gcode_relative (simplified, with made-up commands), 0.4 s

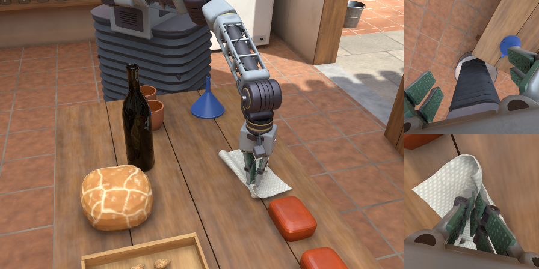R 697 -548 21, 3 -1 -100, -99 -13 -3, 8. L 500 -89 379, 0 0 -100, 0 -100 0, 112. Camera 962 -1334 703, -39 73 -56, 88 48 1

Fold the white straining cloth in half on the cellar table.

T1 G91 G1 X-8.4 Y-1.1 Z1.6 A0.1 B-0.1 C0.0 S25.6
T2 G91 G1 X0.0 Y-0.1 Z0.0
